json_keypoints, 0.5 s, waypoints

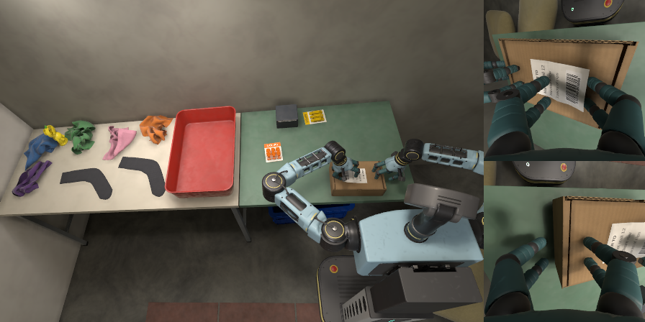R 445 -72 78, 1 29 -96, 2 96 29, 53, tips 18 -34 131, 19 35 131, -19 40 132, -19 -34 131. L 449 87 103, -1 -39 -92, 2 92 -39, 52, tips 18 39 129, 19 -29 131, -19 -29 131, -19 37 129. Base. Camera -209 392 1390, 50 13 -85, 1 -99 -15
{"right": {"points": [444.5, -106.9, 192.6, 444.6, -107.0, 67.2, 446.0, -37.6, 88.2], "thumb": [18.5, -33.8, 131.1], "index": [18.6, 34.9, 130.8], "middle": [-18.6, 39.7, 131.8], "ring": [-18.6, -33.8, 131.0]}, "left": {"points": [450.0, 134.7, 213.4, 449.6, 120.5, 88.9, 447.9, 54.3, 117.4], "thumb": [18.4, 39.1, 128.6], "index": [18.6, -29.2, 130.7], "middle": [-18.6, -29.3, 130.7], "ring": [-18.6, 36.5, 128.8]}, "base": [0.0, 0.0, 0.000]}

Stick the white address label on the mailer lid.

{"right": {"points": [445.8, -105.8, 190.4, 445.2, -107.1, 65.2, 446.7, -38.0, 85.1], "thumb": [18.5, -34.0, 131.1], "index": [18.6, 34.2, 131.6], "middle": [-18.6, 27.2, 130.5], "ring": [-18.6, -34.7, 131.0]}, "left": {"points": [449.7, 80.8, 215.2, 450.3, 110.8, 95.3, 449.2, 51.3, 95.2], "thumb": [18.4, 30.1, 131.2], "index": [18.6, -30.3, 131.0], "middle": [-18.6, -30.1, 131.0], "ring": [-18.6, 30.3, 131.0]}, "base": [0.0, -0.1, 0.000]}
